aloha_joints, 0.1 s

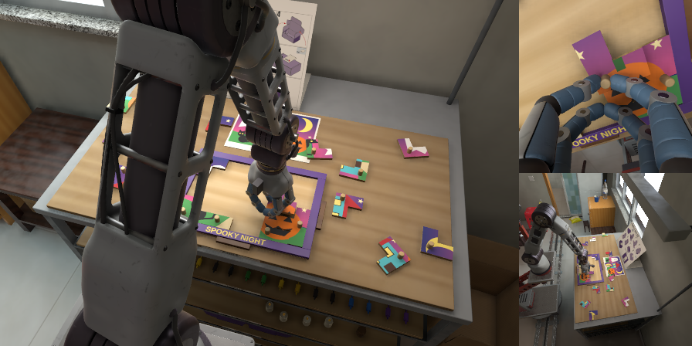R joints 12 27 132 2 21 100, 644 -81 936, 2 1 -100, -40 -92 -2, 7, tips 19 -11 146, 18 12 146, -18 4 144, -18 -8 145. Torso joints 480. Base. Camera 156 -192 1677, 60 17 -78, 26 -97 -1
[0.208, 0.464, 2.296, 0.037, 0.366, 1.741, 0.05, 0.019, -0.011, 0.146, 0.018, 0.012, 0.146, -0.018, 0.004, 0.144, -0.018, -0.008, 0.145, 0.480, 0.000, 0.000, 0.000]

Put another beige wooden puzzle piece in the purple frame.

[0.208, 0.481, 2.303, 0.045, 0.340, 1.735, 0.00, 0.019, -0.002, 0.143, 0.018, -0.001, 0.141, -0.018, -0.003, 0.141, -0.018, -0.001, 0.141, 0.480, 0.000, 0.000, 0.000]
